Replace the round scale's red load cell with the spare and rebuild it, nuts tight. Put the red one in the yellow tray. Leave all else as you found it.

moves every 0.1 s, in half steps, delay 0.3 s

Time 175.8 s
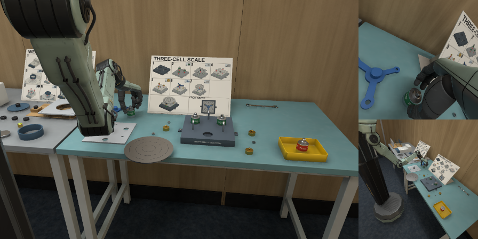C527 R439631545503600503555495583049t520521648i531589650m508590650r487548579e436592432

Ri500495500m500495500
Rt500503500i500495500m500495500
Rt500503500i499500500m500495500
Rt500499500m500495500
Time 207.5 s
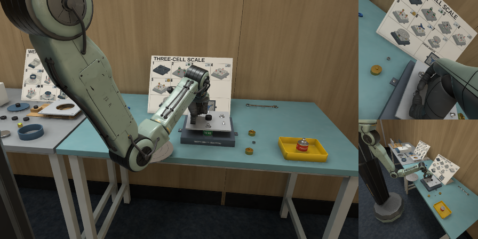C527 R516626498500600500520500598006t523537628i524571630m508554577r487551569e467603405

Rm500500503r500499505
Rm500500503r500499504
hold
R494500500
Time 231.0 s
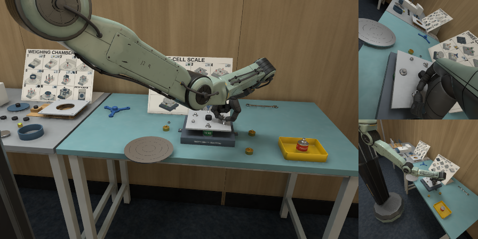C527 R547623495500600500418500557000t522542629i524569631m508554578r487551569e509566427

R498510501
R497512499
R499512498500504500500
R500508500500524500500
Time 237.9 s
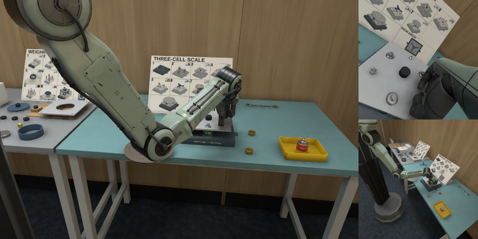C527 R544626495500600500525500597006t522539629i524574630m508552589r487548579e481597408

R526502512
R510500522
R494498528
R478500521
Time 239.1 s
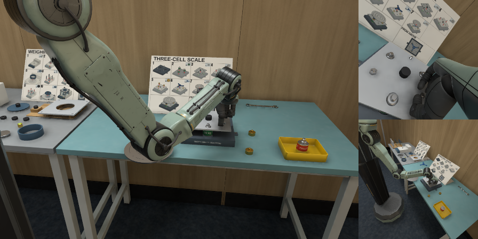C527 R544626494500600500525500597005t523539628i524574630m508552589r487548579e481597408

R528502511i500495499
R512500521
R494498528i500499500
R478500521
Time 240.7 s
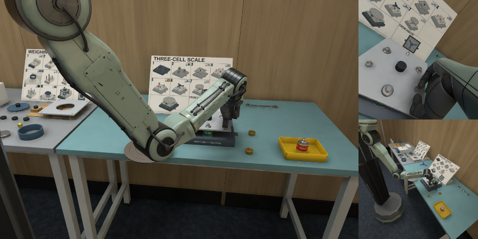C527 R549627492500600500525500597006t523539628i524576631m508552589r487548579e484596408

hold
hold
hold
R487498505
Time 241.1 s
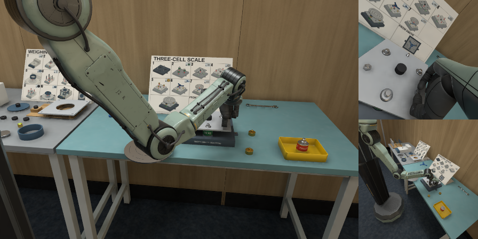C527 R547627494500600500525500597005t522539628i524574630m508552589r487548579e483595409

R476498505
R484498493
R503500480
R520500479
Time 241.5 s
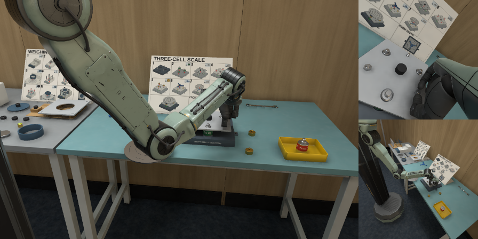C527 R547627494500600500525500597005t522539628i524574630m508552589r487548579e483596409

R529502487
R532502499i500496499
R524502512i500496499
R509500524i500498500
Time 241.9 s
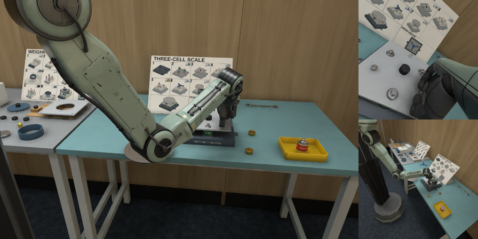C527 R546626492500600500525500597007t522539628i524578631m508552589r487548579e482597408

R494500528
R480500521
R472498511t501501500
R468500500t504503499
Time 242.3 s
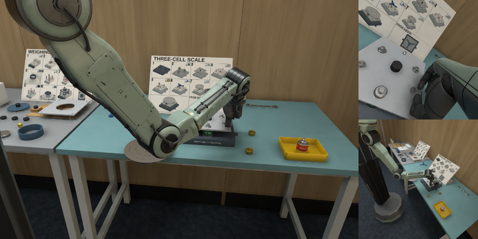C527 R551627494500600500525500597005t522539628i524574630m508552589r487548579e486594410

R469502491t506504498
R485504482t505504499
R505502474t501501500
R523500476
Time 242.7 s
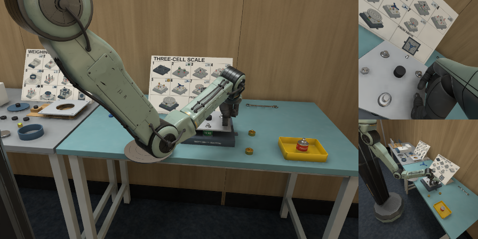C527 R547626496500600500525500597008t520536629i524574630m508552589r487548579e483595410

R531500486
R533500498t499499500i500497499
R525502510
R510500522
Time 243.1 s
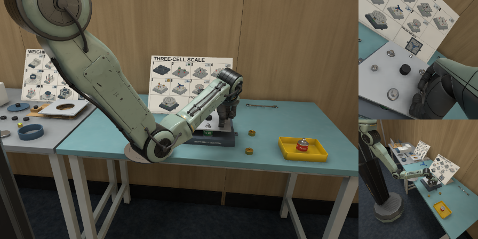C527 R545627493500600500524500597006t523539629i524577631m508552589r487548579e482597408

R494498528
R479500523
R472500511
R468500500t504503499
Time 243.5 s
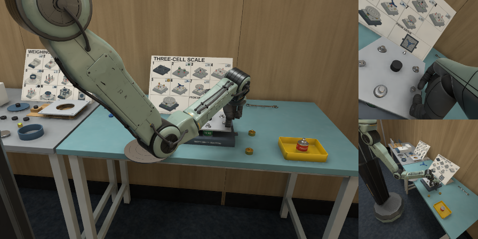C527 R551627493500600500525500597005t523539628i524574631m508552589r487548579e486594410

R469500491t506504499
R484502481t504505499
R505502474t501502500
R521500477t499500500
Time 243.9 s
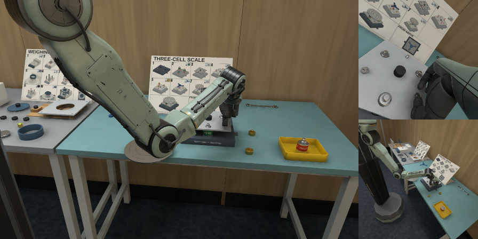C527 R548627496500600500525500597009t519535630i524574631m508552589r487548579e483595410

R531500486
R533502498t499499500
R526502512i501496499
R510500522
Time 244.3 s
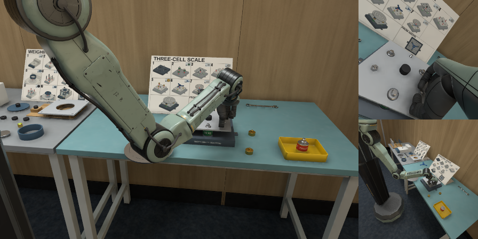C527 R545626492500600500525500597006t523540629i524577632m508552589r487548579e482597408

R494498528i500499500
R479500523i500501500
R472498511
R468500500t504503499
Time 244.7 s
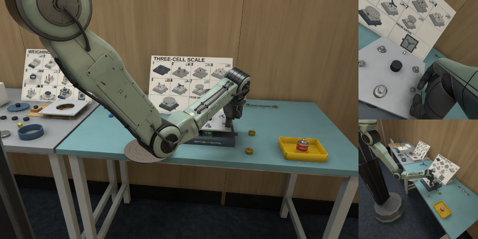C527 R551627493500600500525500597005t522539629i524574631m508552589r487548579e486594410

R469502491t506504498
R484502481t505504499
R503500475t501501500
R521500477
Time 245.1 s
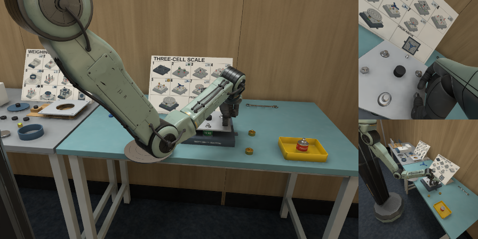C527 R547626496500600500525500597008t520536630i524574631m508552589r487548579e483595410

R529500487
R533502498t499499500i500496499
R526502512
R511500524
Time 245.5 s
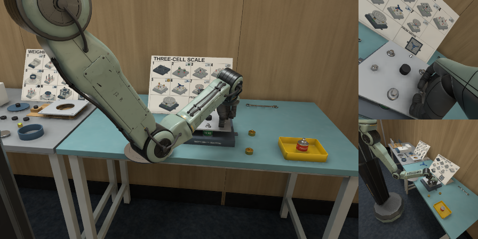C527 R545627492500600500525500597006t523539629i524577631m508552589r487548579e482597408

R494498528
R478500521
R472498511
R470500499t504503499i500501500
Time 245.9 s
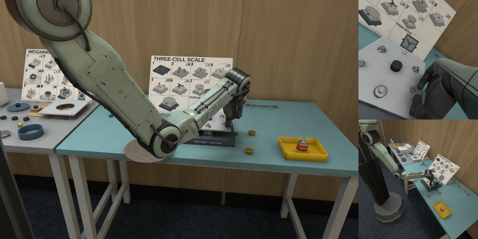C527 R551627493500600500525500597005t523539629i524574631m508552589r487548579e486594410

R470500490t505505498
R484502481t504505499
R503502475t501501500
R521500477t500499500
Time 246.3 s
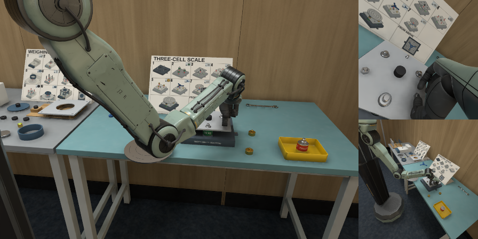C527 R547626496500600500525500597008t520536629i524574630m508552589r487548579e483595410

R531500486t499499500
R533502498i500496499
R524502512i500496499
R509500524
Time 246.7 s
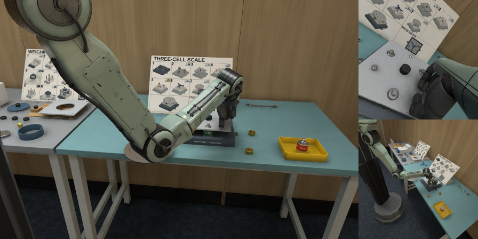C527 R545627492500600500525500597006t523539628i524578631m508552589r487548579e482597408

R494498528
R480498521
R472498511
R468500500
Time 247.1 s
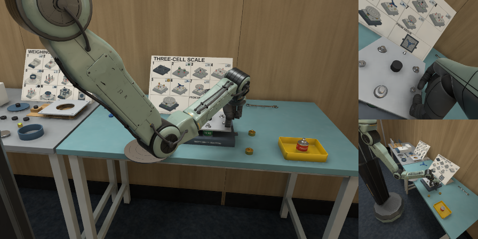C527 R551627494500600500525500597005t523539628i524574630m508552589r487548579e485594410

R470500490t505505498
R486504482
R505502474t501501500
R521500477t500499500
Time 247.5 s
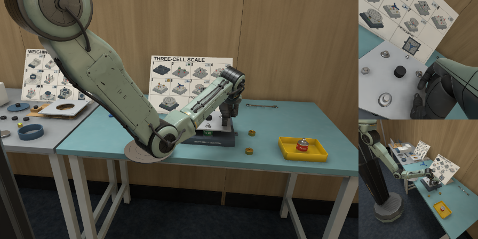C527 R547626496500600500525500597009t519535630i524574630m508552589r487548579e483595410

R531500486t499499501
R533500498i500497499
R523502510i500497499
R501500513
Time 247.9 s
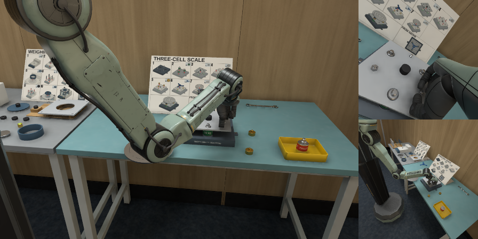C527 R545627493500600500525500597006t523539628i524577632m508552589r487548579e482597408

R478498510
R481498505
R494500502
hold
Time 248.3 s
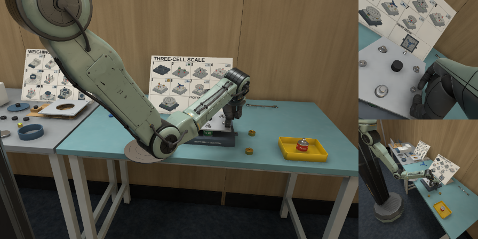C527 R551627493500600500525500597006t522538629i524574630m508552589r487548579e485595409

hold
R500488500t500498500i500502500
R494474502
R481466512
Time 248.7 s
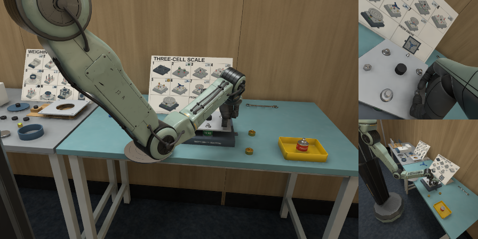C527 R548627494500600500525500597005t522538629i524574630m508552589r487548579e483595409

R461468521
R439476536
R421484545
R414490548
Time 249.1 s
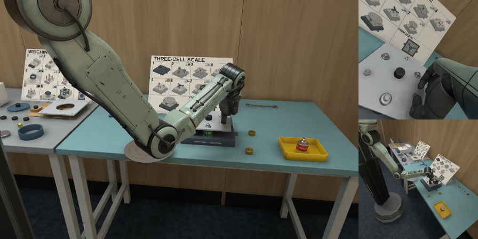C527 R546622495500600500525500597008t522537629i524576630m508552589r487548579e483595410

R414494548500502500500
R414498550
R414502550
R414506550
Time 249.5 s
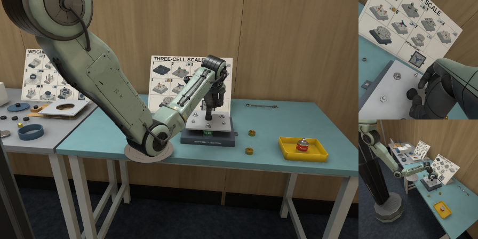C527 R532618503500600500525500597008t522537629i524576630m508552589r487548579e477596414

R415512548
R417522547
R423534545
R435552538
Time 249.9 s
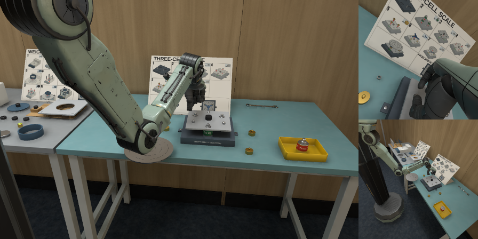C527 R513618514500600500526500596008t522537629i524576630m508552589r487548579e469597418

R451564528
R472560515501502502500
R489546504
R498524501
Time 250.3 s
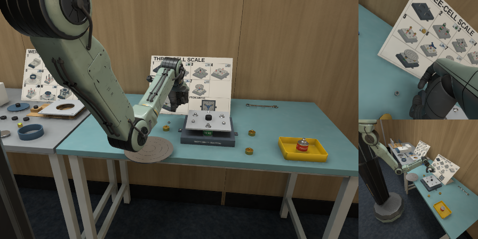C527 R494626526501600499526500597008t522537629i524576630m508552589r487548579e461598420

hold
hold
hold
R494514502
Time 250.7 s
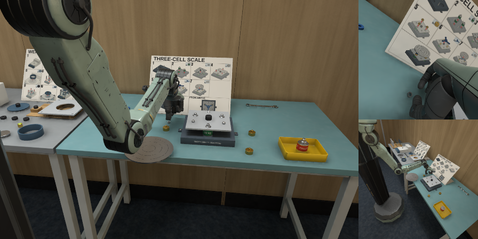C527 R490636528500600499527501596008t522537629i524576630m508552589r487548579e459599419

R491526504500498500500
R492530501
R496526500
R497522499
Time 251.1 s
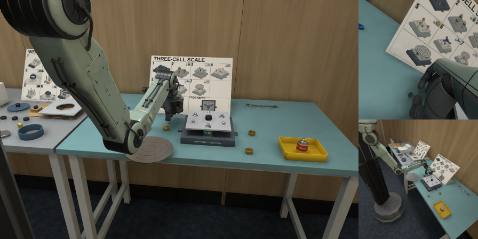C527 R489638528500600499527501596008t522537629i524576630m508552589r487548579e459599419

R500514500
R500508500
hold
Rt500503500i500499501
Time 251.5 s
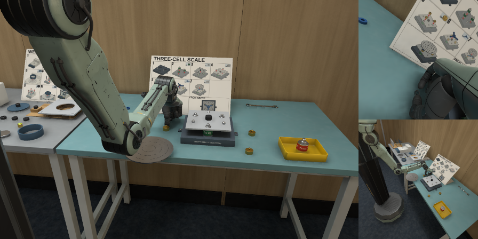C527 R488643528500600499526501597008t522537629i524576630m508552589r487548579e458599418

R500502500t500506500i500496501
hold
Ri500495500
Rt500502500i501495500
Ri501495500
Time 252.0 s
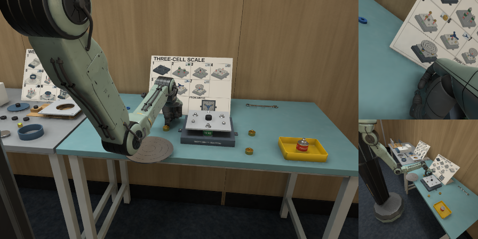C527 R489644528500600500526500597007t522538629i524575630m508552589r487548579e458599418

Rt500499499i500499500
Rt501502498i500499499m500500497r500500497
Rm500500496r500500496
Rt501505498i501497499
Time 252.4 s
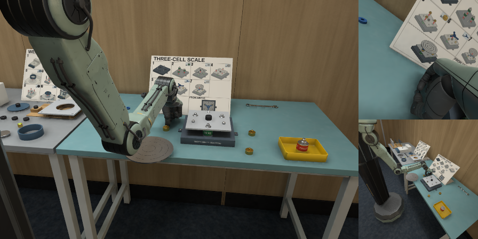C527 R489644529500600500526500597000t522542629i525569631m508552589r487548579e458599418

Rt500504499m500500496r500500496
Rm500500496
Rm500500496r500500497
Rm500500496r500501497
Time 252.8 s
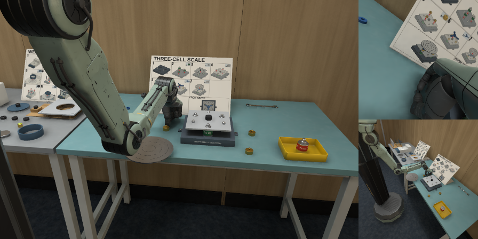C527 R488644528500600500526500597000t522542628i524569630m508552586r487548576e458599418

Rm500500497
hold
R500496500m500501498r500501498
R500490500
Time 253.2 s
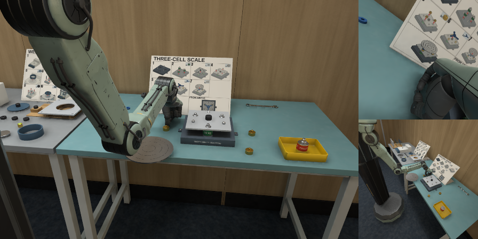C527 R489644528500600500526500597000t522542628i525569630m508552581r487548572e458599418

R500486500
R500484500
R500476500
R500470500
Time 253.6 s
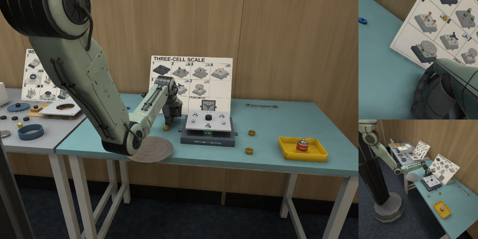C527 R488643528500600500526500597000t522543628i525569631m508553578r487550570e458599418

R500480500
R500492500
hold
hold
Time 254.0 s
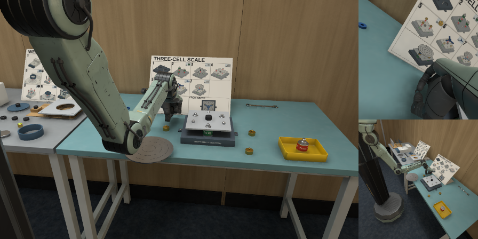C527 R488639528500600500526500597000t522543628i525569631m508553578r487550569e458599418

R518486491500490500500
R538472483500480500500t501503499i500496498r499501500
R559458475500468500500
R574450469500456500500
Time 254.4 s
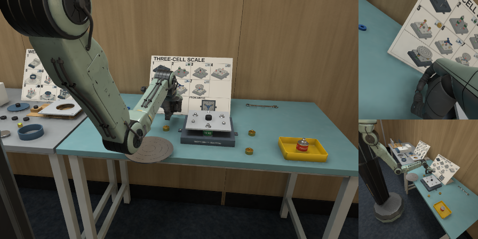C527 R488637528500600500526500597000t522543628i525569631m508553578r487550569e458599419

R579450472500448500500
R579456478499446503500
R583462487499446503500
R585470497498448501500
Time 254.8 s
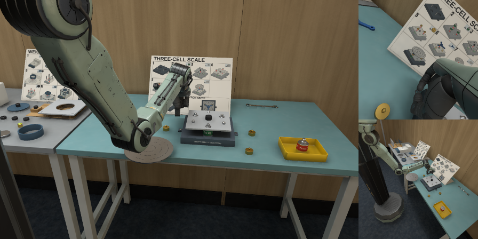C527 R500629523501600500503500600000t522542629i524569630m508553578r486551569e467597419

R571484507498460501500
R556494513500470500500
R548500514500474500500
R546500514500478500500
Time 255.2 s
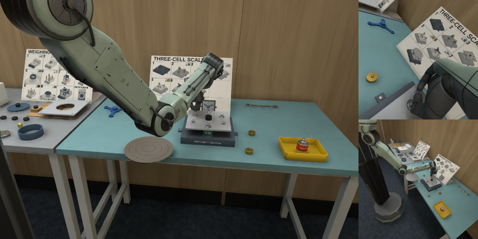C527 R516621520500600500467500594000t523542629i524569630m508553578r486551569e484585428

R541508512500482500500
R534516510502484499500
R522514507502490499500
hold
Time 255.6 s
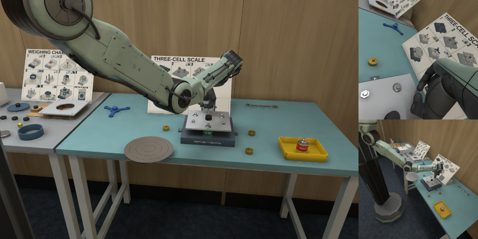C527 R528620523500600499445500584000t523542629i524569630m508553578r486551569e496571436

hold
R500500500
hold
hold
